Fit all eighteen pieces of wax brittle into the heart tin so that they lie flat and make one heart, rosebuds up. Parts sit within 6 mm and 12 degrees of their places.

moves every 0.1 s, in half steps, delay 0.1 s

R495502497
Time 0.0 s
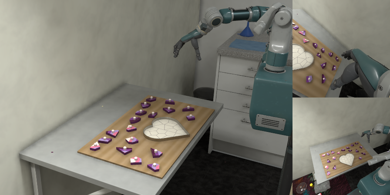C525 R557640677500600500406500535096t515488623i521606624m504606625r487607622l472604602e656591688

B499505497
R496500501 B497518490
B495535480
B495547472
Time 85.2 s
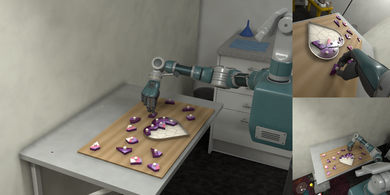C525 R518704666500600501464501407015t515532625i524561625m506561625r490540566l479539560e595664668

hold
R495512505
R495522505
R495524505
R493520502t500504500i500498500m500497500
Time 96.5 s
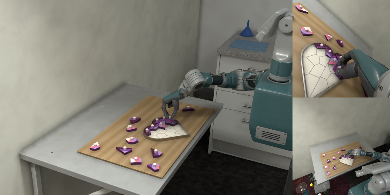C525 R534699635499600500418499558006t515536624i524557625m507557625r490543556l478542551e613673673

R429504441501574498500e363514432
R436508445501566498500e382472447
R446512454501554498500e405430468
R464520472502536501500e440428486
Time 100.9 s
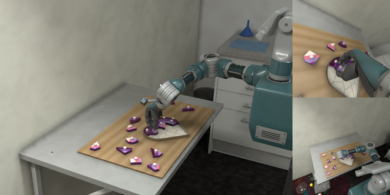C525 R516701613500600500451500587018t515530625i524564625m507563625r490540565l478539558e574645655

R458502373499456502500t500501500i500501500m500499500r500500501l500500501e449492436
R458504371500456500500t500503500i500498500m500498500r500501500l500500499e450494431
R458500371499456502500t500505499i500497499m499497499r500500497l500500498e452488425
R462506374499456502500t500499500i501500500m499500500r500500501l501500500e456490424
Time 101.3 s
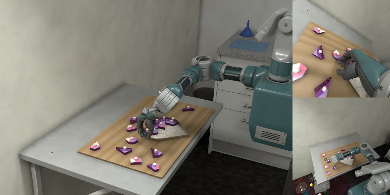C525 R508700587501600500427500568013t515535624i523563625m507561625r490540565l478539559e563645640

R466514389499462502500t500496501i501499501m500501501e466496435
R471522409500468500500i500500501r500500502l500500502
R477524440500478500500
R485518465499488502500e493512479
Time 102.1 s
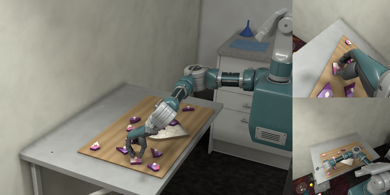C525 R501704563499600501411498545015t515532625i523562626m506562626r490540566l478539560e558651628

Re501506498
hold
hold
hold
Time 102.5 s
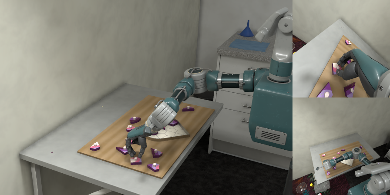C525 R501704564499600501411498545015t515532625i523562626m506562626r490540566l478539560e558653627

hold
R496512499
R496520501501502498500e501514496
R496524501e503524497
R496520499e503522497
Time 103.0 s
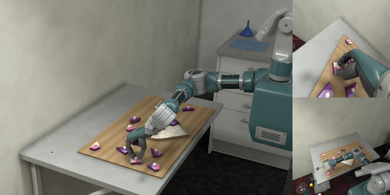C525 R501707564500600501411499545015t515532625i523562626m506562626r490540566l478539560e559656627

R496516499
R494510498t500504500i500496500m500497500
R496510499t500506500i500494500m500494500
Rt500506500i500494500
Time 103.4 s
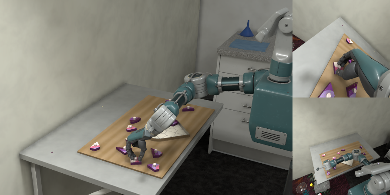C525 R501708564499600501411499545012t515533625i523560626m506560626r490540566l478539560e559658627

Rt500506499i500499499m500500499
Rt500503499i500497499m500498499
Rt501507497i499495498m500495498r500500498l501500498
Rt501509497i499493498m499493498r500500497
Rr500500497l501500497
R497508497r500500497l501500497
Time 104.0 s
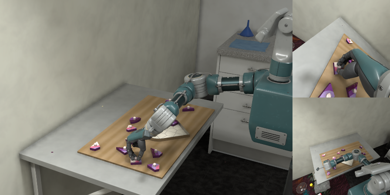C525 R501708564499600501411499545006t515536624i524557625m506557625r490540564l479539558e559658627

R497506497m500496498r500500497
R497504497r500500497l500500498
R496496499r500500497l500500498
R498486499
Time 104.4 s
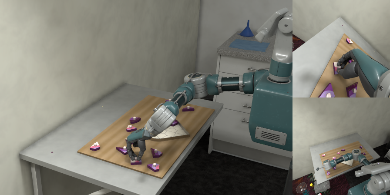C525 R501708564500600501411499545005t515537624i524556625m506557625r490540560l479539554e559658627

R498472501500496500500r500501497l500501498
R500464506500490500500
R503466519500476500500
R510476534501462498500r499501499l500501499
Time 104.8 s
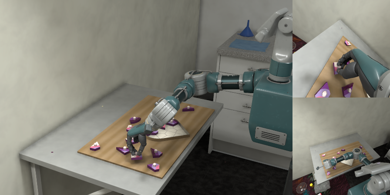C525 R502701565499600501408499538005t515537624i524556625m506557625r491541557l479540553e560655631

R516488548499444498500e542472590
R519496559498430499500
R524500564498424499500r500501499l500501499
R524502564500422500500
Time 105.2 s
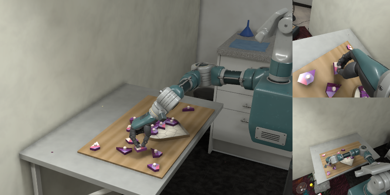C525 R505699575499600501400499501005t515537624i524556625m506557625r490541557l478541552e567652645

R523504562501422498500
R522506564501422498500e572474571
R522504564499422498500
R522502566498424499500
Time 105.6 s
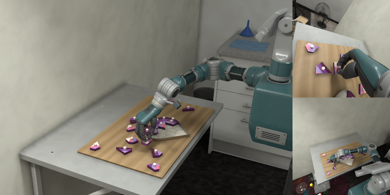C525 R511699588500600502414501449005t515537624i524556625m506557625r490542556l478542551e581651662

R522504566500424500500
R520504565500422500500
R520504565500420500500
R522504566501420498500
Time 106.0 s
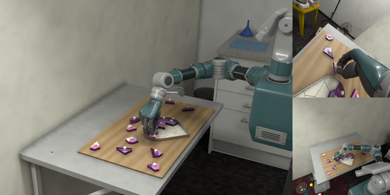C525 R518699603500600501458501409005t515537624i524556625m506557625r490542556l478542551e590653668

R522502566501422498500
R522502564501422498500
R522504564500422500500e501484504
R520506563500422500500
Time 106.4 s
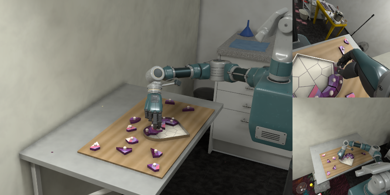C525 R523699616500600500512500401005t515537624i524556625m506557625r490542556l478542551e588654666

R517508559502432499500
R512514547502444499500
R506522533502462499500
R501530519502478499500
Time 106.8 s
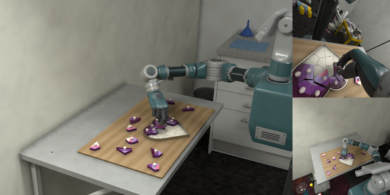C525 R527700626500600500549500413005t515537624i524556625m506557625r490542556l478542551e585654664

R498524508502490499500
R495512503
hold
hold
R494504500
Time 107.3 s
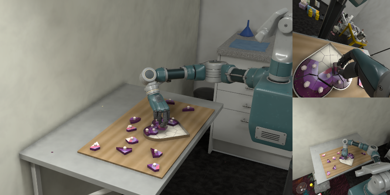C525 R528703627500600501553501415005t515537624i524556625m506557625r490542556l478542551e585655663

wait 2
R494506500502500499500
R494508500505498497500
R494510500
R494512500
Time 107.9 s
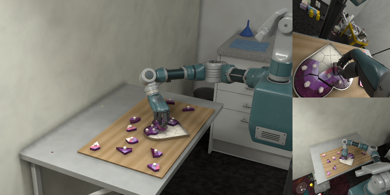C525 R528704627501600503554502416005t515537624i524556625m506557625r490542556l478542551e584655663

R493514502
R491516502500502500500
R491516502
R491514502500502500500
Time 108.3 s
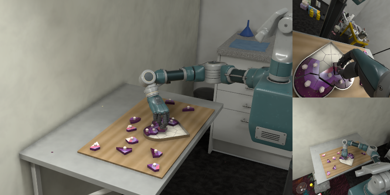C525 R528706627501600503553502415005t515537624i524556625m506557625r490542556l478542551e584656663

R491512502
R494508500
hold
Ri498494498m500497499r500501500
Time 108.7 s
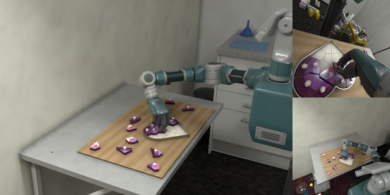C525 R527707627501600503552502415005t515537624i524556625m506557625r490542556l478542551e584657662

hold
hold
hold
R493504502
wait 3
R493506502t500505498i499497499m500498499
R493508502t501500500i500499500m500499500
Rt500499500i500501500m500501500
Rt500498500i500502500m500502500
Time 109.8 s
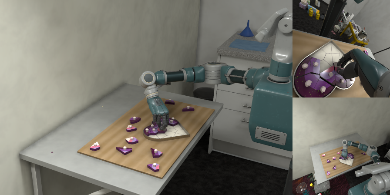C525 R527707628501600503552502415008t515535624i524557626m506558625r490543556l478542551e584657662

Rt500498500i500503500m500503500
R494504500t500497500i500504500m500504500
R494496500t500494500i500508500m500507500r500499502l501498502
R492486500501502498500t500493500i500508500m500507500r500498506l501497503
R491478502501504498500t500497500i500504500m500503500r500499505l500498505e523474523
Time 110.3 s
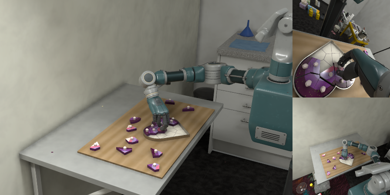C525 R527706628501600503552502415020t515530624i524565625m506565625r490542559l479540553e584656662

R487474501500510500500i500499500r500499503l500499504
R481480501500522500500i500498500r500500502
R473488501499538502500t500503500i500498500m501498500r500499505l501500504
R466496503499556502500m500499500r500499504
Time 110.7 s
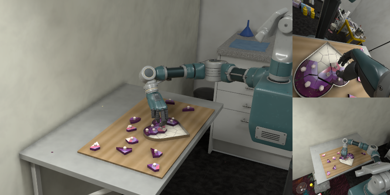C525 R525701628501600503539502408020t515529624i524564625m506565625r490541563l479539557e585654664

R458500503499570502500t501507498i500497499m500497499r500500501l500501501
R453502504501576502500t500501500i500499500m500499500r500500501l500500501e552492537
R453502504501576502500t500504499i500498499m500498499r500500499l500500499e552488537
R453502504499576502500t500506498i499497499m500497499r500500497l500500497e554482537
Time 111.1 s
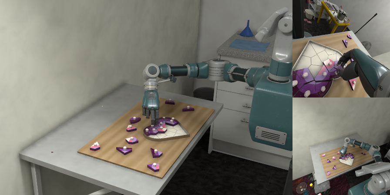C525 R518701628501600503495503400014t515533624i524562625m506563625r490540565l479539559e589654667

R456504503499576502500t500499500i500501500m500500501r500500501l501500500
R454502502499576502500t500501500i500499500m500499500r500500501l501500500
R454502502501576502500t500503500i500498500m500498500r500501498l500501498
R454504502499576502500t500497501i500500501m500500501r500500501l500500501
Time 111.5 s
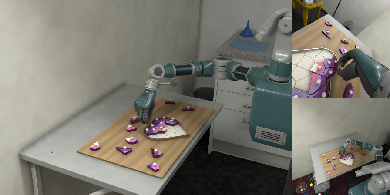C525 R509701629501600502439502421009t515536623i523560624m506561625r490541564l479539558e594652670

R456504503499576502500m500501501
R455504504499578502500r500500502
R455502504501578502500r500500501e506464508
R454504502499578502500e496468501
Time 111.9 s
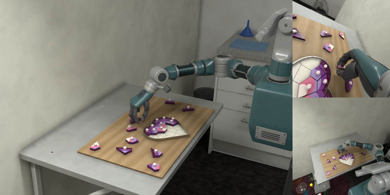C525 R501701629501600501407501463014t515533624i523561626m506562626r490540566l479539559e593649671

R454504502499576502500e487476494
R460512502499566502500e484484491
R466518501500556500500e488492492
R477522502500538500500
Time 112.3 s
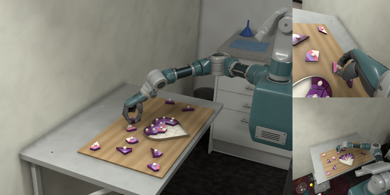C525 R494702630499600501400499505014t515532624i523562626m506562626r490540566l479539559e588647668

R485520500500522500500
R491514502500510500500
hold
hold
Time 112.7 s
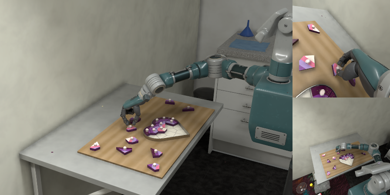C525 R492704630499600501402499519014t515532624i523562626m506562626r490540566l479539559e585649665

R494504498501500498500
hold
hold
hold
R496512501
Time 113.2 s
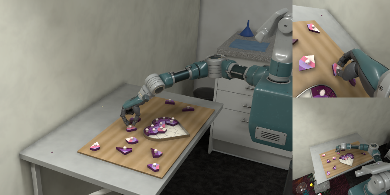C525 R492704630499600501402499520014t515532624i523562626m506562626r490540566l479539559e585649665

R496520501501502498500
R496524501
R496520499
R496516499
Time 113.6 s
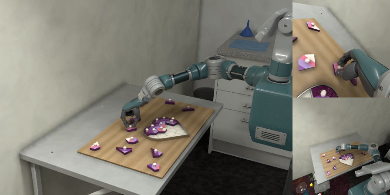C525 R492708630500600501402500521014t515532624i523562626m506562626r490540566l479539559e585650664

Rt500502500i500497500m500497500
R496510501t500504500i500495500m500495500
Ri500494500m500494500
R496510499t500504501i500494500m500494500
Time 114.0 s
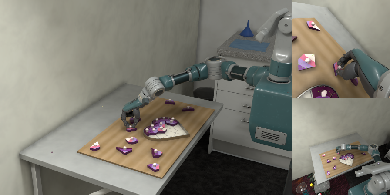C525 R492708630499600501402499521008t515534624i524558626m506558626r490540566l479539559e585651664

Rt500499500m500499500
R496510499499500498500t500504498i500498498m500498498r500500499
Rt501509497i499496498m500496497r500500497l500500498
Rt501510497i499497498l501500497
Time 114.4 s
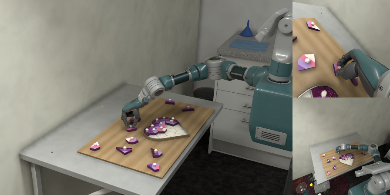C525 R492708630500600501402500521007t515534624i524556625m506557625r490540566l479539559e584651664

Rr500500497
Rt501508498r500500497l501501497
R496508499i499496499
R496506499r499500497l500500498
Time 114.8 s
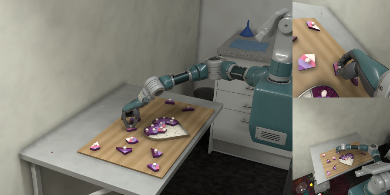C525 R492708630500600501402500521006t515536624i524556625m506557625r491540561l479540555e585651664

R496504499r499500497l500500498
R496496499
R496486499r500501497l500501498
R498472501500496500500
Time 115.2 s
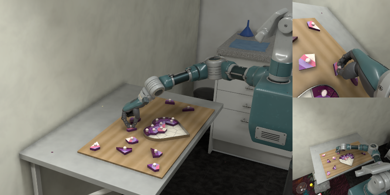C525 R492706630500600501402500521006t515536624i524556626m506557625r490540558l479540553e585650664

R501464502500488500500
R514466504500474500500r500501499l500501499
R523476506500460500500
R537488508501440498500e569474545
